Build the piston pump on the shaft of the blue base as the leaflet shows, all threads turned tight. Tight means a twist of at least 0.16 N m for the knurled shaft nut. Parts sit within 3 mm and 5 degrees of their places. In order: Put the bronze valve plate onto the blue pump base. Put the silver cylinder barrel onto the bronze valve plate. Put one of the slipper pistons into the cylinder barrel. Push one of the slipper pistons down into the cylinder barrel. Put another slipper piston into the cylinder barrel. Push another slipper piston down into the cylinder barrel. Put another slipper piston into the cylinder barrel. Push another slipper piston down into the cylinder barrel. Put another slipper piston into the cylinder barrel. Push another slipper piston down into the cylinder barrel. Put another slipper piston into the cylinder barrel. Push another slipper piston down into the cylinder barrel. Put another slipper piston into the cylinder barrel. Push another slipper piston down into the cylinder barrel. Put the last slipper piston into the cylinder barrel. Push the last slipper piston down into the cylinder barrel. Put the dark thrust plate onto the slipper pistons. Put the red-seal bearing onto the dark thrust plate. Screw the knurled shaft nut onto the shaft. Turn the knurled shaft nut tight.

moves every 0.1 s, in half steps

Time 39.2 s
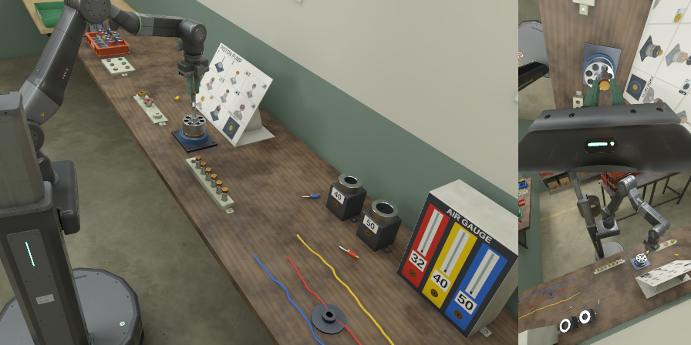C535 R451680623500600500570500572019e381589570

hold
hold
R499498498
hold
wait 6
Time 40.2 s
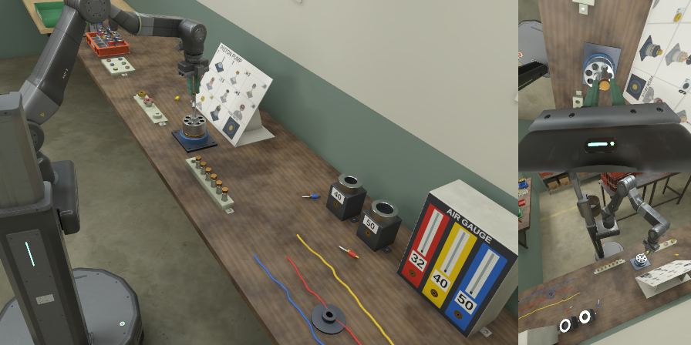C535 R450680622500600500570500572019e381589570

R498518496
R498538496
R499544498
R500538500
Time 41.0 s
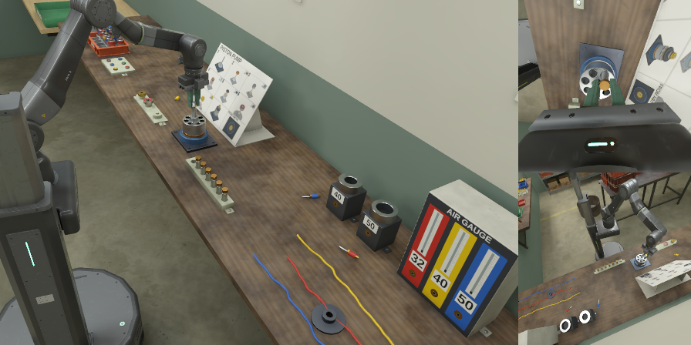C535 R451694622500600500570500572019e384593573

R499512498
hold
hold
hold
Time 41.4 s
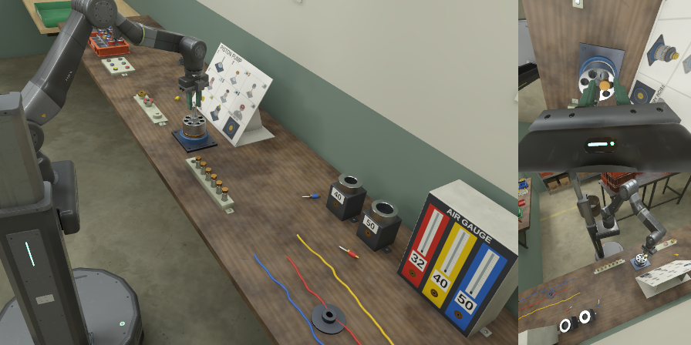C535 R451695622500600500570500572032e384593573

hold
R496494497
R496468497
R500442500
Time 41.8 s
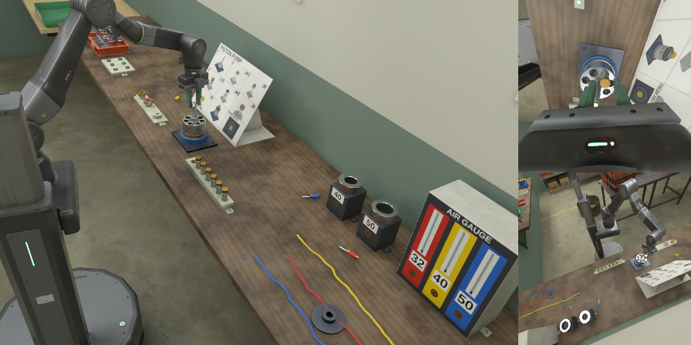C535 R450691622500600500570500572032e383592573

R505446506
R512468512
R518494518
R518512518
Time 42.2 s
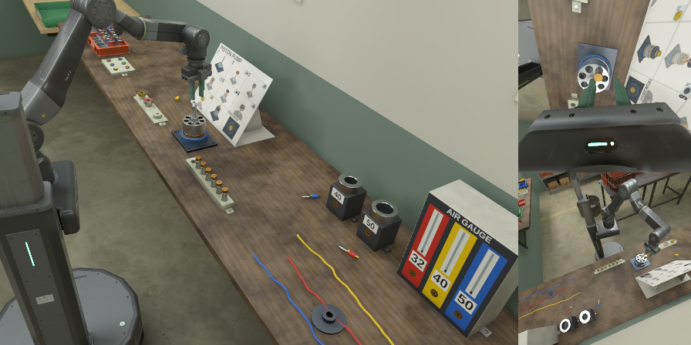C535 R454686625500600500570500572032e384593573

R509528509
R499534498
R496538495
R496534497
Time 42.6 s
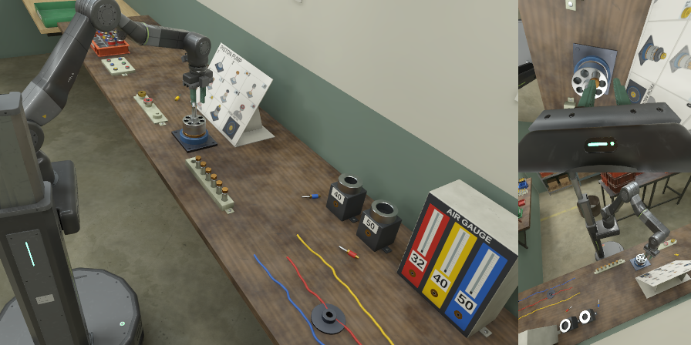C535 R454693626500600500570500572032e386596575

R497532499
R497534499
R499526498
R499526498
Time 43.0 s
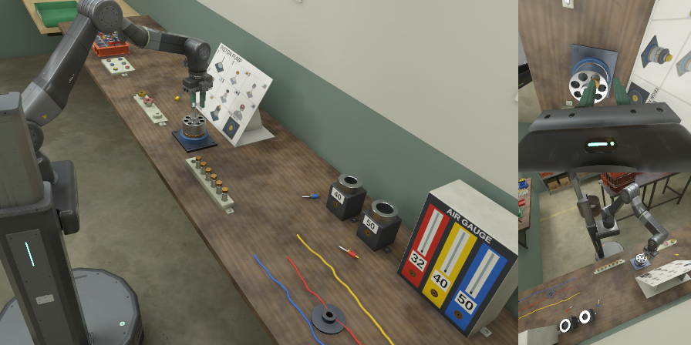C535 R454697626500600500570500572032e387597577

R499528498
hold
hold
R497500499
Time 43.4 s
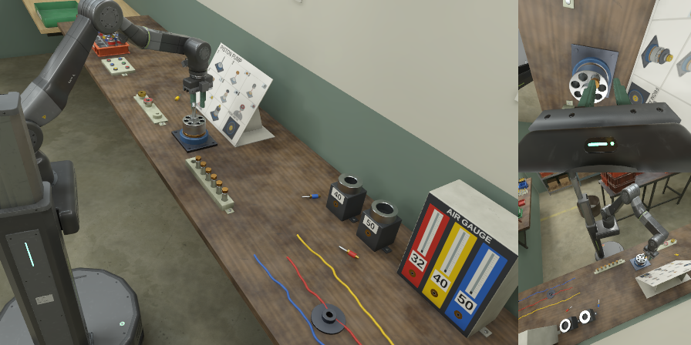C535 R454697626499600499570501572032e388598577

R499470498
R500428496
R497396488
R498394477
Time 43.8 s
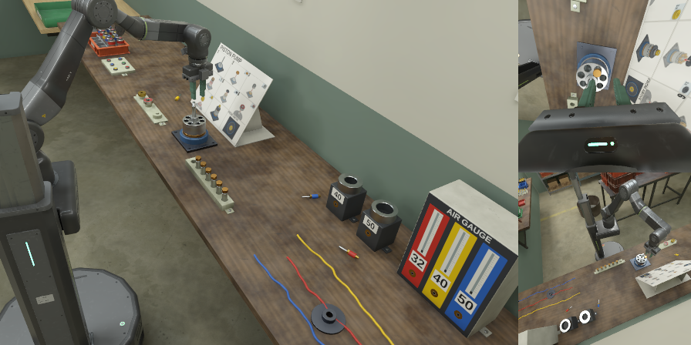C535 R454682625500600500570500572032e384593573

R503408461
R506440442
R507472426
R507508412
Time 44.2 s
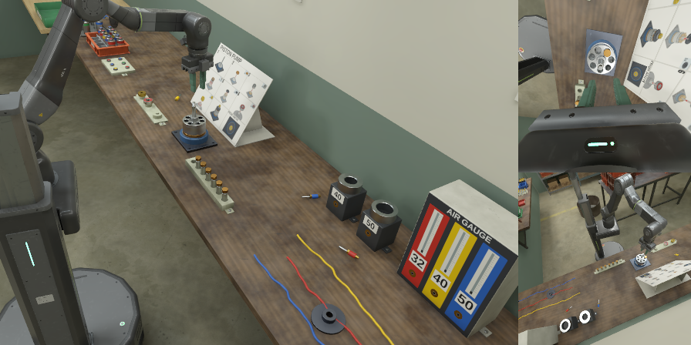C535 R455672614500600500570500572032e381586564

R509532407
R509548407
R507552408
R507554408
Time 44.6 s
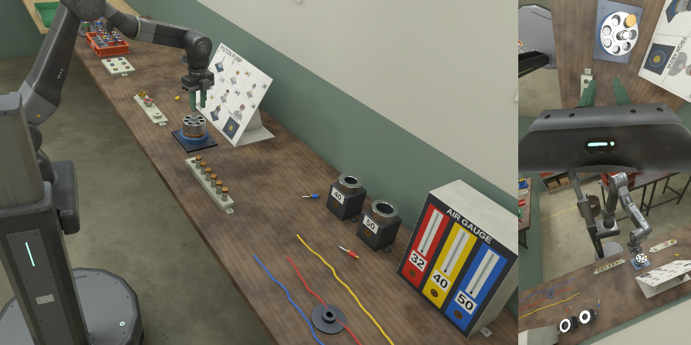C535 R458682591500600500570500572032e383582556

R508554410
R508554410
R506556411
R508556414
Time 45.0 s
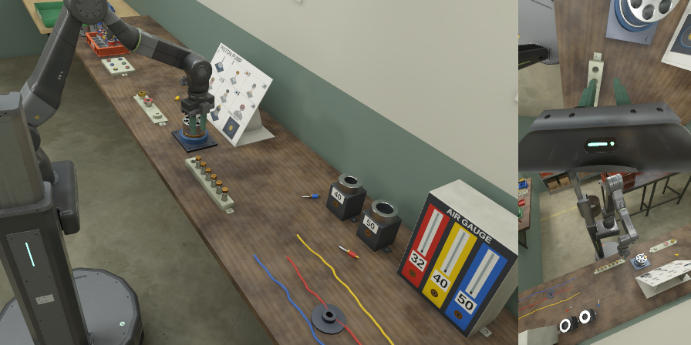C535 R460695572500600501570500572032e387582550

R508554419
R504544434
R502530453
R500514478
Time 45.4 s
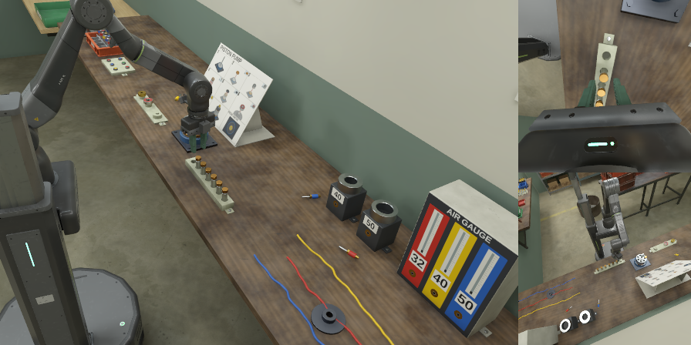C535 R462703560500600501570500572032e392584545

hold
hold
R498498501
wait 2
R498518501
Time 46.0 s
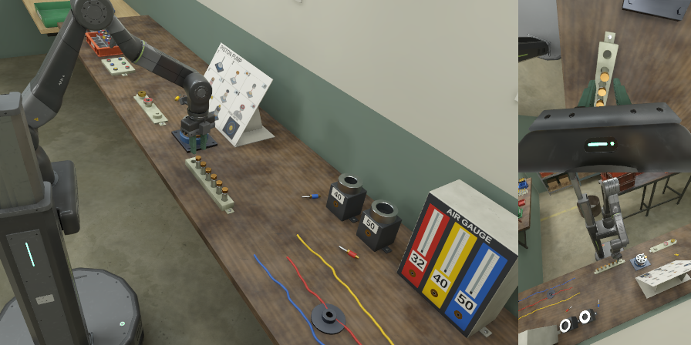C535 R462703559500600500570500572032e393584545

R498536501
R498542501
R498534501
R496520500
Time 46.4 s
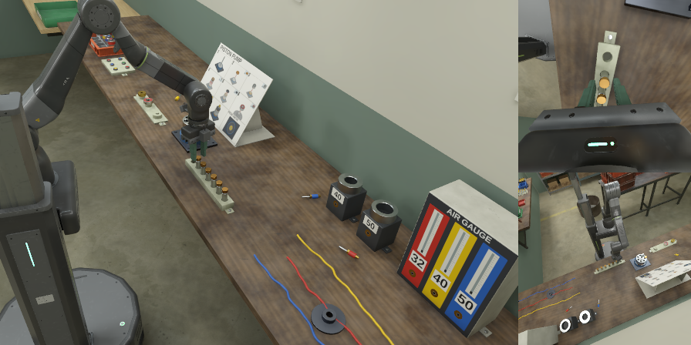C535 R462711559500600500570500572032e396588547

hold
hold
R498498501500500500468
hold
hold
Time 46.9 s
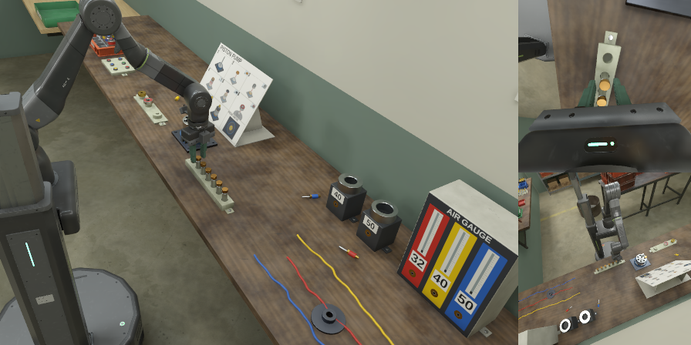C535 R462712559500600500570500572032e397588547

hold
hold
hold
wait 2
R497470499
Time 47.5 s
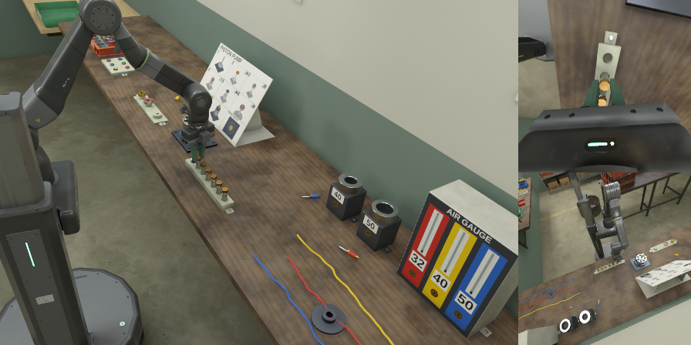C535 R462712559500600500570500572019e397588547

R497442504
R485426520
R473426542
R461432563
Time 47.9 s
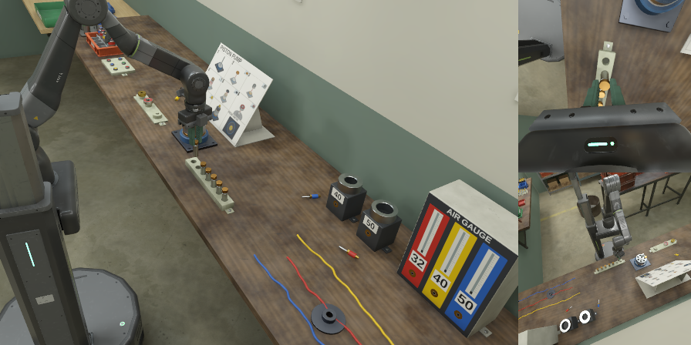C535 R458697565500600500570500572019e388582546

R452442576
R447452583
R444456587
R447458589
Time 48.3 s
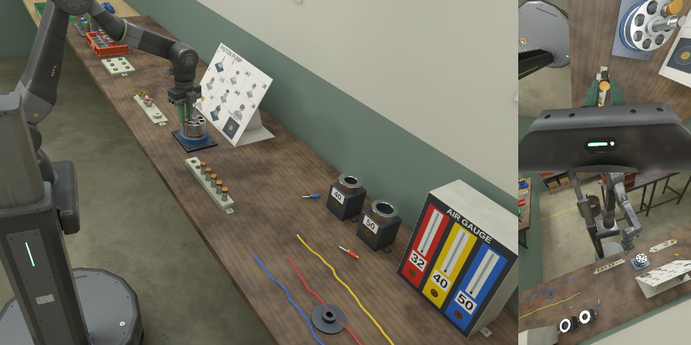C535 R447686583500600500570500572019e377577550

R451462592
R460466597
R470470601
R490480600
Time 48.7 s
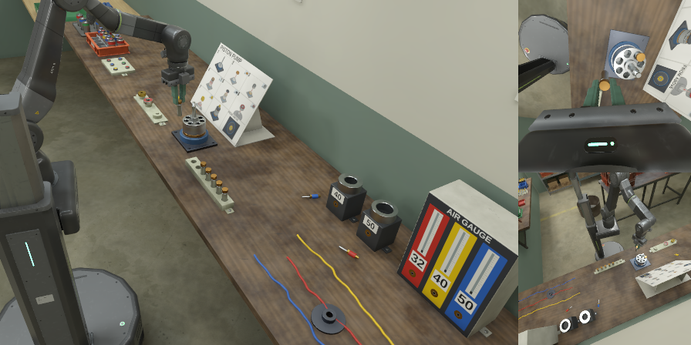C535 R439680604500600500570500572019e372577556

R512490594
R527500571
R529506546
R518504520
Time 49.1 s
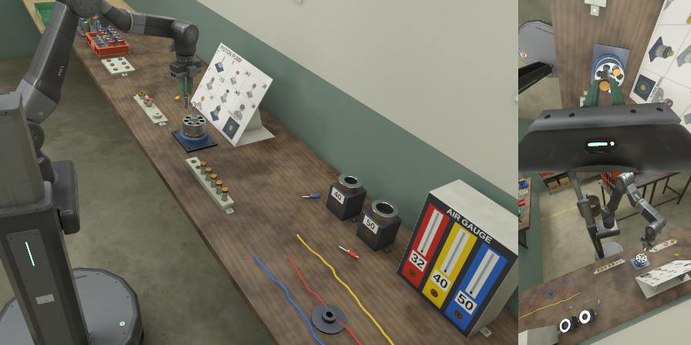C535 R444680618500600500570500572019e376584566

hold
hold
hold
hold
R499518498
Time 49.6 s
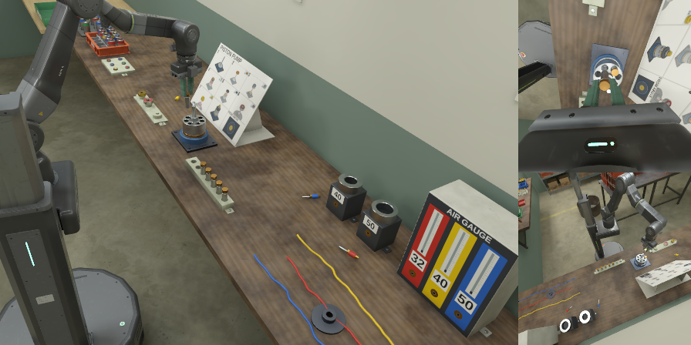C535 R445680619500600500570500572019e377585567

R499538498
R499544498
R497538499
R496532497
